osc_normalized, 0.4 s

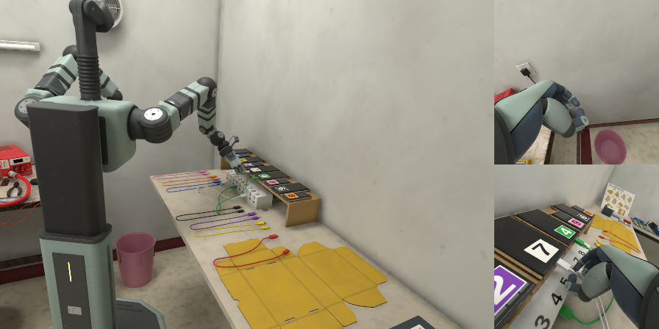R 395 -509 103, 24 -40 -88, -86 -52 0, 3, tips 15 28 91, 15 50 92, 5 36 62, -8 34 55. L 596 134 201, 41 -29 -87, -58 -82 0, 1, tips 15 -30 90, 15 -49 91, 6 -36 62, -8 -34 55. Base. Camera -1002 -581 647, 94 4 -33, 7 -99 8

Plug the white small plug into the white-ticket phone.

[0.010, -0.020, 0.006, 0.000, 0.000, 0.000, 1.00, 0.001, 0.003, -0.005, 0.001, -0.016, -0.006, 0.000, 0.000, 0.000, 0.000, 0.000, 0.000, 0.000, 0.000, 0.000, 0.000, 0.000, 0.000, 1.00, 0.000, 0.000, 0.000, 0.000, 0.000, 0.000, 0.000, 0.000, 0.000, 0.000, 0.000, 0.000, 0.000, 0.000, 0.000]
